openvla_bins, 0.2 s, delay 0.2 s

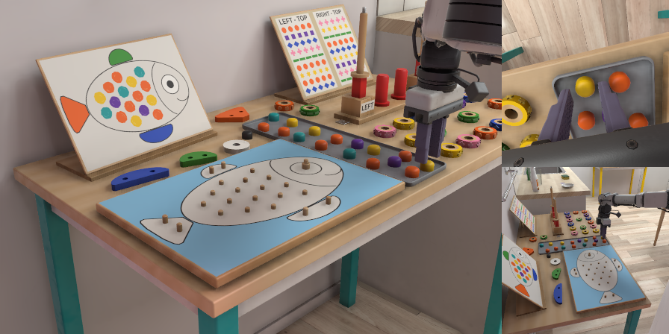R 311 -25 1051, 0 92 40, -73 27 -63, 31. Base. Camera 1200, -1 -92 -40

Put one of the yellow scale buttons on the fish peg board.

128 130 129 128 128 128 72 128 128 128
